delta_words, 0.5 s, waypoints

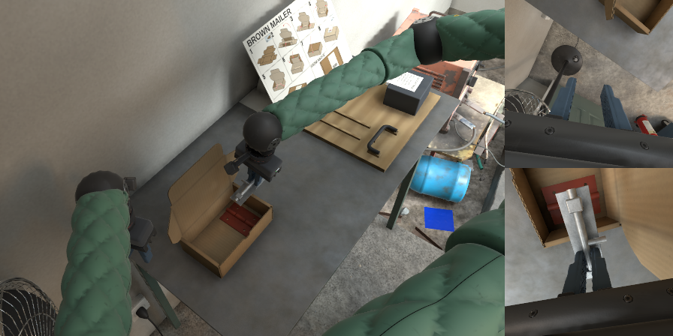R -47 915 676, -13 98 11, -77 -17 61, 9. L -286 812 417, 2 100 -2, 95 -3 -32, 35. Camera 1041, -5 79 61, 100 6 0

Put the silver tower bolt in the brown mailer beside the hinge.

R left 84 down 20 near 83 tipaway 0 close 9 L right 0
